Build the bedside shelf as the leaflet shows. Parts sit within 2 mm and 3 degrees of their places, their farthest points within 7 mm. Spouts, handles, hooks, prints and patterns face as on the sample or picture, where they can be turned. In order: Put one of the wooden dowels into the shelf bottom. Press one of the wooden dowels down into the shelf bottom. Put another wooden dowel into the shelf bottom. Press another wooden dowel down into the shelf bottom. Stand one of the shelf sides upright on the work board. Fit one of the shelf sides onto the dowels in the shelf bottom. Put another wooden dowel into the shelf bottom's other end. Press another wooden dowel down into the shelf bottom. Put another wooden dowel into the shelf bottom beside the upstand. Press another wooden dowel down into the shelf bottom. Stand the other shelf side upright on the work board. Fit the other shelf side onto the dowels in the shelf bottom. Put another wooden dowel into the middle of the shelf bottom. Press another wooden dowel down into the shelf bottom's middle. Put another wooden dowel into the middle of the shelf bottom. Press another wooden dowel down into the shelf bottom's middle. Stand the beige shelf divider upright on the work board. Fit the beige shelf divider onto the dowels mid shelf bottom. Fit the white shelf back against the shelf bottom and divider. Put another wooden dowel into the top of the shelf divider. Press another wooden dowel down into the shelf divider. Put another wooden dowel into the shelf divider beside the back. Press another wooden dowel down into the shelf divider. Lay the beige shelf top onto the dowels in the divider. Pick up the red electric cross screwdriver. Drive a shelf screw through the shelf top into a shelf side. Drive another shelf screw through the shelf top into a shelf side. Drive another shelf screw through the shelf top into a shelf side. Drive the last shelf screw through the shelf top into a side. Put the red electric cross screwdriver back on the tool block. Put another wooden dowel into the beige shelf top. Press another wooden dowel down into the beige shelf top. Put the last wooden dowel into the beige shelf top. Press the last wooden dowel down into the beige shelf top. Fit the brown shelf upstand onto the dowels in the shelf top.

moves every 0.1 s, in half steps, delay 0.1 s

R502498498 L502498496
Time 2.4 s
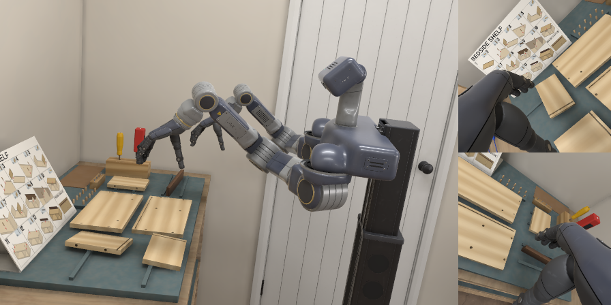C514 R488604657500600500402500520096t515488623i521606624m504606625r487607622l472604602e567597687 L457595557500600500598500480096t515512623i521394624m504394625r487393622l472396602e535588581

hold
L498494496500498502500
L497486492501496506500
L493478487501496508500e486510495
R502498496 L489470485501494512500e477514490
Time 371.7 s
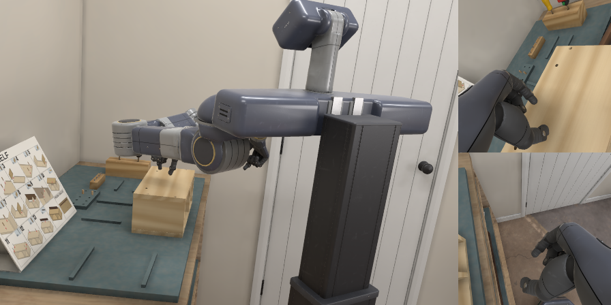C514 R522610622453588502559529575022t515521625i515572625m506544574r490540566l479539559e607557605 L453619618495600508575509435022t515479624i515427625m507457574r490460566l479461559e438572527

R538502498519470492500 L484496438506518505500
R538502498519470492500 L484496438508518505500
R538502498519468492500 L484496438508518505500
R538502498519468492500e555488473 L484496438506516505500e472502421
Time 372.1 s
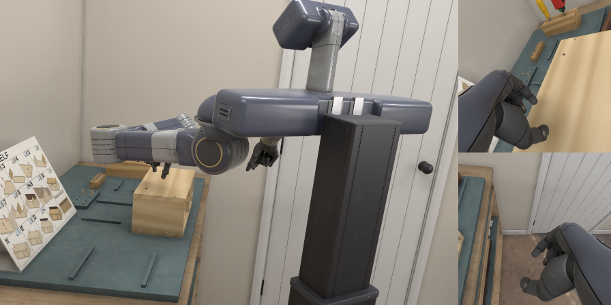C514 R530611622458591505540514590022t515521625i515572625m506544574r490540566l479539559e618555601 L449619605492599514566515426022t515479624i515427625m507457574r490460566l479461559e429574511

R539502496519470492500 L482496438506516505500e478498419
R539500496519470492500 L482496438508516505500e483502414
R538500498519468492500 L484496438508518505500
R540502498519468492500 L484496438506518505500
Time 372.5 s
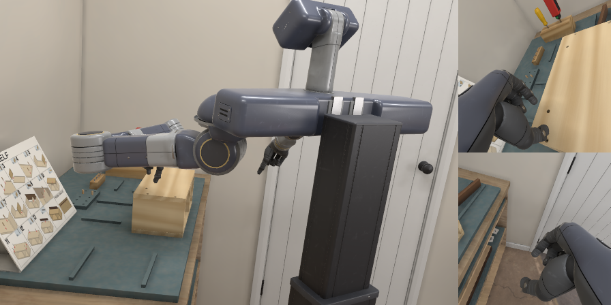C514 R539611622462592508518498598022t515521625i515572625m506544574r490540566l479539559e631552594 L446618592491598520555522420022t515479624i515427625m507457574r490460566l479461559e424574492

R540502498519470492500 L484496440506516505500
R540502498517470492500 L484498440508516505500e507498406
R538502498519468492500 L482498438508518505500e514490401
R538502498519468492500 L482496438508518505500e520484402
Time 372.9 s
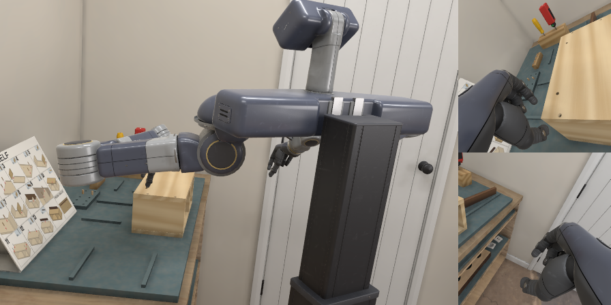C514 R547612622466593513494484599022t515521625i515572625m506544574r490540566l479539559e643551584 L442617579490596526544528415022t515479624i515427625m507457574r490460566l479461559e424575471

R539502496519470492500 L484496438508516505500
R541500496519470492500 L484496438508516505500
R540502498519468492500 L484496438506518503500
R540502498519468492500 L484496440506518505500
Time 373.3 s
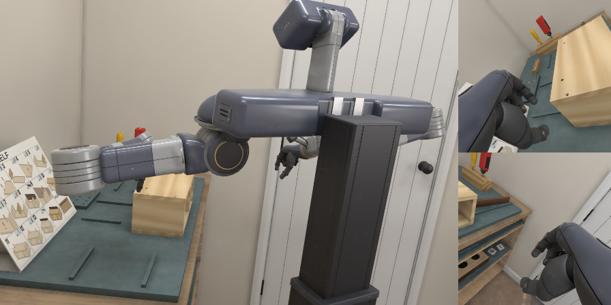C514 R556612622468593519469471591022t515521625i515572625m506544574r490540566l479539559e653549570 L438616566490594533531535412022t515479624i515427625m507457574r490460566l479461559e430571450

R540502498519468492500 L484496444508514505500
R540502498519468492500 L487498452506512503500
R536502498517470494500 L488498459504512502500
R532502499515474493500 L491498467504510502500
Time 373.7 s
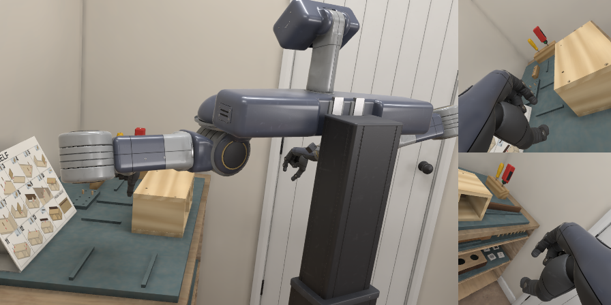C514 R565613622469592525447462576022t515521625i515572625m506544574r490540566l479539559e659545558 L435615555491592539520540410022t515479624i515427625m507457574r490460566l479461559e439558436

R526502499513478495500 L492498475504508502500
R518500498508486497500 L496500483
R512500497504492498500 L499500490500502500500
hold
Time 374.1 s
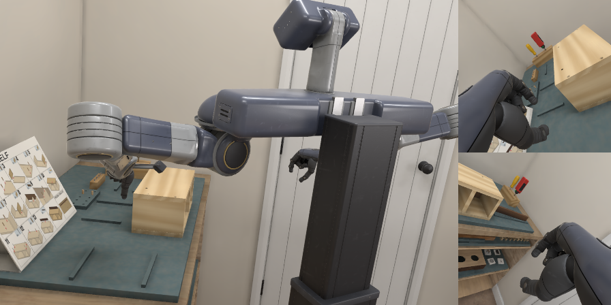C514 R570613623469591528434458562022t515521625i515572625m506544574r490540566l479539559e660543552 L433615549492591541514542410022t515479624i515427625m507457574r490460566l479461559e442548434

hold
R500498498
hold
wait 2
R500494498 L500492498
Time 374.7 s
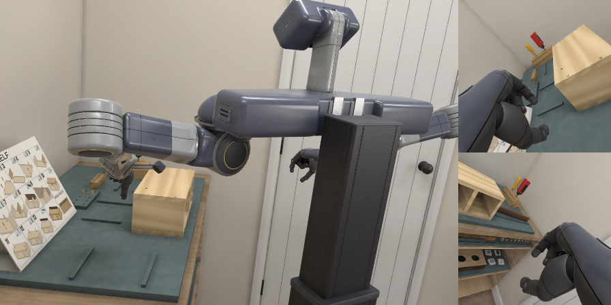C514 R571613622468591528433458561022t515521625i515572625m506544574r490540566l479539559e660543551 L433615549492591541513542410022t515479624i515427625m507457574r490460566l479461559e442547434

R500482498e500484500 L500482498e500482500
R500468498e502472500 L502470498e500472500
R502458498e500460500 L502458496e500460500
R502450498e498450498 L502448496e502446502
